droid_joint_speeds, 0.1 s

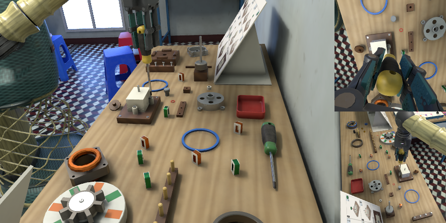R joints 119 -15 -87 100 62 -90 51, 606 -597 213, 1 -2 -100, 72 -70 1, 30. Torso joints 412. Camera 562 -1341 423, 10 86 -51, 98 -16 -8

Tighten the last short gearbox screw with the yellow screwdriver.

[0.28, 0.03, 0.31, 0.03, -0.19, 0.23, -1.90, 0.81, -0.002]
